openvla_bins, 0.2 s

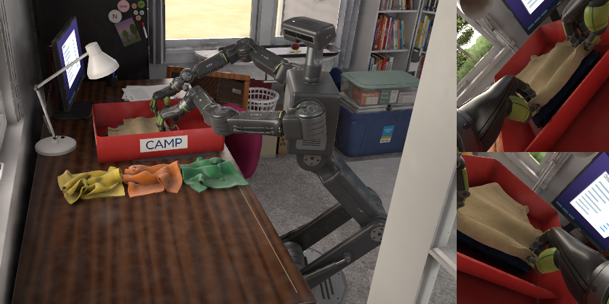R -323 -179 2224, -20 89 41, -95 -7 -30, 3, tips 16 40 123, 22 58 125, 4 58 125, -13 53 122, -28 55 109. L -265 -92 2060, -20 87 46, 98 20 5, 3, tips 17 -41 123, 22 -59 125, 4 -58 124, -13 -56 122, -27 -57 109. Base. Camera 956, 5 -89 -45

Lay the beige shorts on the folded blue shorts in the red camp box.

128 128 128 128 128 128 0 127 113 133 128 138 131 127 135 130 128 135 128 128 134 128 128 128 128 128 128 128 3 127 142 133 128 118 131 128 121 129 128 122 128 128 124 128 128 128 128
